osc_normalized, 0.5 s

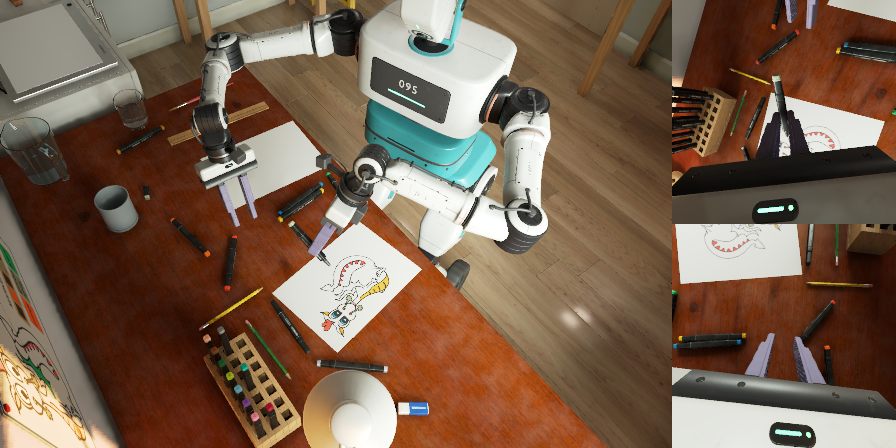R 521 -195 83, 12 33 -94, 93 -36 -1, 36. L 511 18 133, 35 -26 -90, -92 -28 -28, 14. Base. Camera 1034 441 1133, -48 -34 -81, -60 80 2

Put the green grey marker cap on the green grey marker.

[0.104, -0.543, 0.015, -0.014, 0.001, -0.120, 0.44, -0.076, -0.261, 0.045, 0.044, -0.136, -0.545, 1.00, 0.000, 0.000, 0.000]
